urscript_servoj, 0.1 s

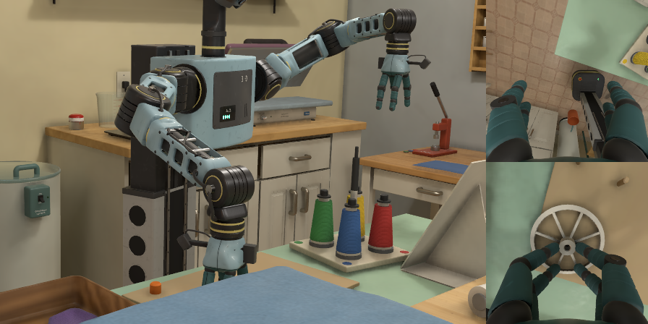R joints 86 70 -108 54 102 -71 -117, 459 -599 28, 0 0 -100, -17 99 0, 21, tips 19 -18 131, 19 19 131, -19 18 132, -19 -18 131. L joints 141 57 -122 98 117 -99 126, 449 298 316, 0 0 -100, 0 -100 0, 112, tips 19 66 131, 19 -66 131, -19 -66 131, -19 66 131. Torso joints 709. Base. Camera 1075 -1655 524, -48 86 -19, 87 49 3
servoj([1.5004, 1.2196, -1.8872, 0.9442, 1.7781, -1.2459, -2.0414]) # right
rq_move(208) # right
set_thumb([0.019, -0.018, 0.131]) # right
set_index([0.019, 0.019, 0.131]) # right
set_middle([-0.019, 0.018, 0.132]) # right
set_ring([-0.019, -0.018, 0.131]) # right
servoj([2.4550, 0.9946, -2.1300, 1.7147, 2.0413, -1.7220, 2.1953]) # left
rq_move(0) # left
set_thumb([0.019, 0.066, 0.131]) # left
set_index([0.019, -0.066, 0.131]) # left
set_middle([-0.019, -0.066, 0.131]) # left
set_ring([-0.019, 0.066, 0.131]) # left
set_torso([0.709])
set_base([0.000, 0.000, 0.0000])

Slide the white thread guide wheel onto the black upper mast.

servoj([1.5266, 1.2366, -1.8820, 0.9672, 1.7609, -1.2723, -2.0324]) # right
rq_move(244) # right
set_thumb([0.019, -0.013, 0.130]) # right
set_index([0.019, 0.010, 0.128]) # right
set_middle([-0.019, 0.007, 0.128]) # right
set_ring([-0.019, -0.008, 0.128]) # right
servoj([2.4559, 0.9955, -2.1299, 1.7159, 2.0413, -1.7223, 2.1958]) # left
set_base([0.000, 0.000, 0.0001])
